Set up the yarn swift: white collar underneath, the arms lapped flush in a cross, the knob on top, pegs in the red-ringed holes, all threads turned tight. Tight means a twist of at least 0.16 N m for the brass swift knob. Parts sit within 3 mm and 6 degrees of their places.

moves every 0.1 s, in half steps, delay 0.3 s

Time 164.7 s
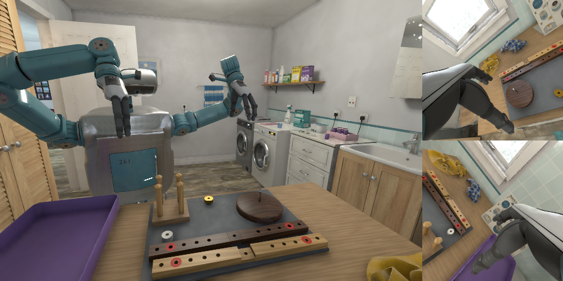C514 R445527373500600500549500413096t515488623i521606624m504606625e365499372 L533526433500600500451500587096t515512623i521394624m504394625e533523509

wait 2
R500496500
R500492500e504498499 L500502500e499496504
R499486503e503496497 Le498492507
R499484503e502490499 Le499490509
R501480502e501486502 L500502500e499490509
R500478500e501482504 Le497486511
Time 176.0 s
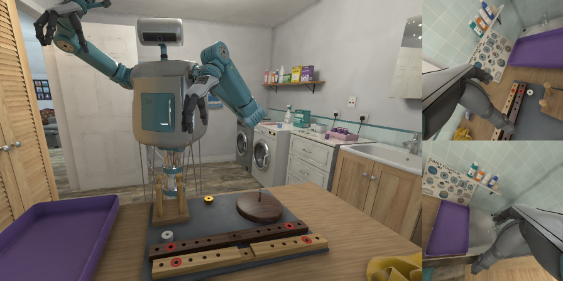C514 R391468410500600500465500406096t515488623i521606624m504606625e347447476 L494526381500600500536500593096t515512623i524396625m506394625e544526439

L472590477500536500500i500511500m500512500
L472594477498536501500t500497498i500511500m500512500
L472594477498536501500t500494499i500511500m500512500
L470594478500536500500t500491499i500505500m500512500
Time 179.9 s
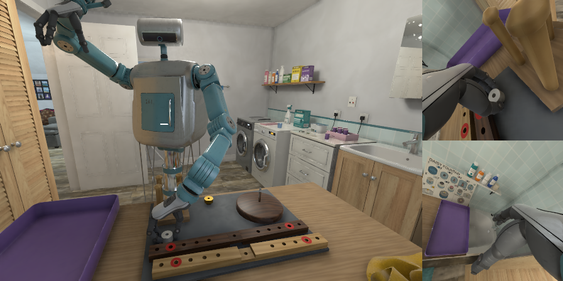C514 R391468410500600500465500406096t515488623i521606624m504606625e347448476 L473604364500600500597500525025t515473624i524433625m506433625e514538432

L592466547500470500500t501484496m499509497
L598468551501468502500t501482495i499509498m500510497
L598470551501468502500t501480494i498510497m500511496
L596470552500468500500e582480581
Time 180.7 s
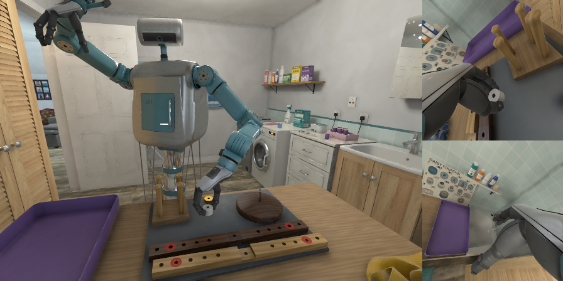C514 R391468410500600500465500406096t515488623i521606624m504606625e347448476 L502592379500600500583500555024t515472624i524434625m507433625e547537457

L600478552502468499500
L598480553500468500500
L598482551500468500500e507494582
L590484547502470499500e499498571
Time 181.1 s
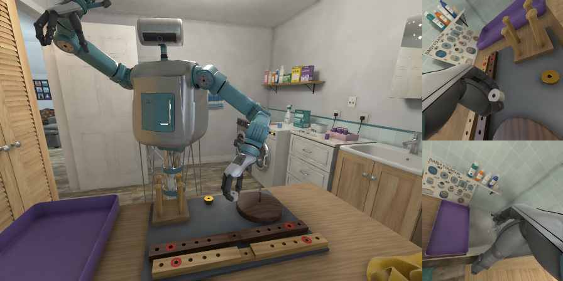C514 R391468410500600500465500406096t515488623i521606624m504606625e347448476 L525585391500600500566500575024t515473624i524434625m507433625e560530474

L568492535502478499500
L543500522502486499500
L522504510t502483495i499507498m499509497
Lt502486497i499506499m499508498
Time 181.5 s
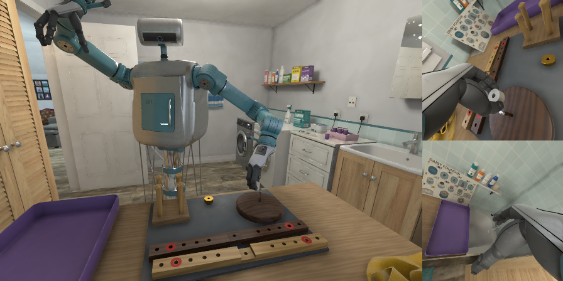C514 R391468410500600500465500406096t515488623i521606624m504606625e347448476 L543582400499600499550501587024t515473624i524434625m507433625e562528491

L500500500499500498500
hold
Lt501486496
L500502500
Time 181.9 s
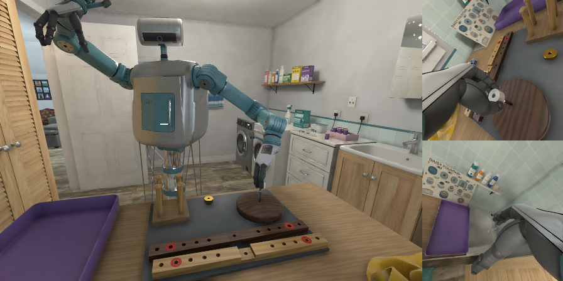C514 R391468410500600500465500406096t515488623i521606624m504606625e347448476 L549582403500600500544500590025t516473624i524433625m506433625e562528495

L501506502
L501510504499500498500
L501512502
L498512501
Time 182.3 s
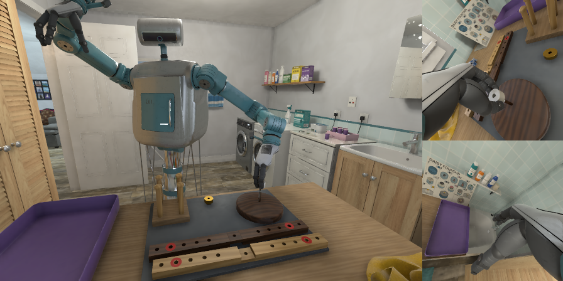C514 R391468410500600500465500406096t515488623i521606624m504606625e347447476 L549582403500600500544500590025t516473624i524433625m506433626e562528495

L500512500
L500512500
L500512500
L500512500
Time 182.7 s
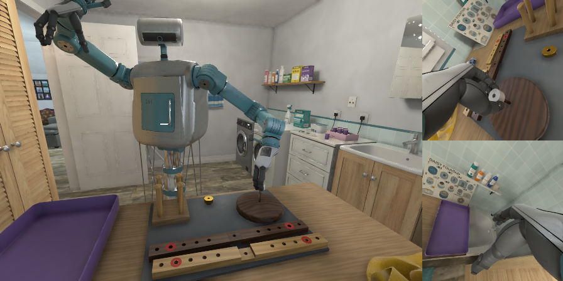C514 R391468410500600500465500406096t515488623i521606624m504606625e347447476 L549584404501600500544500590025t516473624i524433625m506433626e561528495

L500512500t500486496
L500512500
L500512500
L500512500
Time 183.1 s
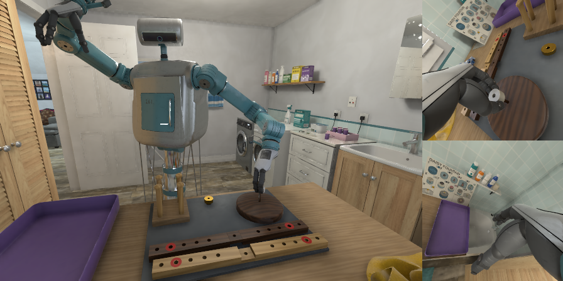C514 R391468410500600500465500406096t515488623i521606624m504606625e347447476 L549587404501600500544500590025t516473624i524433625m506433626e561529495

L500512500
L500512500
L500512500
L500512500
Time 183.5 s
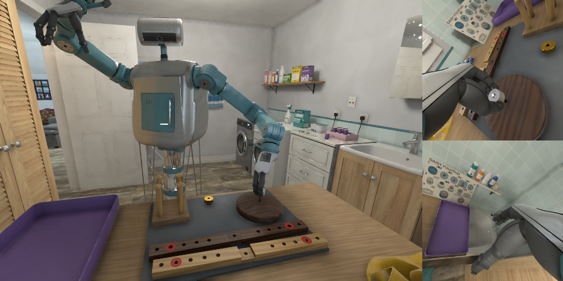C514 R391468410500600500465500406096t515488623i521606624m504606625e347447476 L549590404501600500544500590025t515473624i524433625m506433626e560530495

L500512500
L500512500
L500510500
L500510500
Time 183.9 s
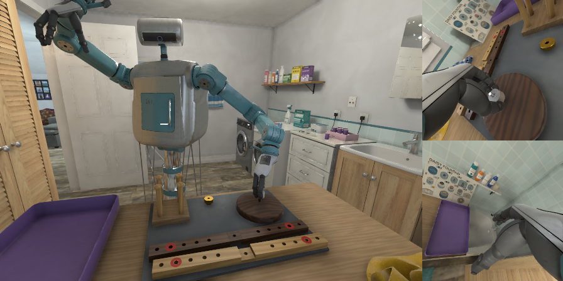C514 R391468410500600500465500406096t515488623i521606624m504606625e347447476 L549592404501600500544500590025t515473624i524433625m506433626e560531494

L500512500
L500512500
L500512500
L500512500
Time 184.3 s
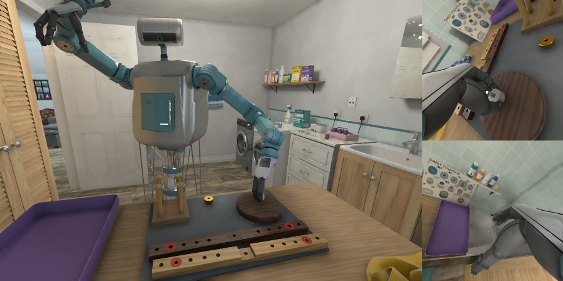C514 R391468410500600500465500406096t515488623i521606624m504606625e347447476 L549595404501600500544500590025t515473624i524433625m506433626e559532494

L500508500
Lt499486497m500508497
hold
hold
